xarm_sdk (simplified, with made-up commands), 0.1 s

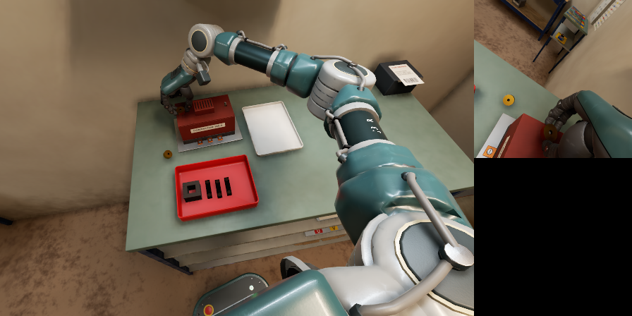R 632 -75 118, 0 0 -100, 29 96 0, 19, tips 14 31 124, 24 66 125, 6 64 125, -10 40 61, -21 40 55. Base. Head -24 57. Camera 118 -32 604, 49 -22 -84, -41 -91 0
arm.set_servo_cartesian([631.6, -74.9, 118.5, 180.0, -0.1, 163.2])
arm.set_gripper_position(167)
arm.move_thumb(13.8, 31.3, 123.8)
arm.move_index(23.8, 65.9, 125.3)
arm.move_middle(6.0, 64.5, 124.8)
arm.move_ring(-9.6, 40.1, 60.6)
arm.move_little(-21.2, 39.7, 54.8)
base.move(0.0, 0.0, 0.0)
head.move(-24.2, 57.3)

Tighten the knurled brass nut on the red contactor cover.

arm.set_servo_cartesian([632.1, -74.6, 119.1, 180.0, -0.1, 141.5])
arm.set_gripper_position(37)
arm.move_thumb(16.3, 39.1, 121.9)
arm.move_index(22.8, 59.4, 123.9)
arm.move_middle(6.0, 60.9, 123.7)
arm.move_ring(-9.6, 40.6, 57.9)
arm.move_little(-21.1, 40.6, 53.5)
base.move(-0.1, 0.0, 0.0)
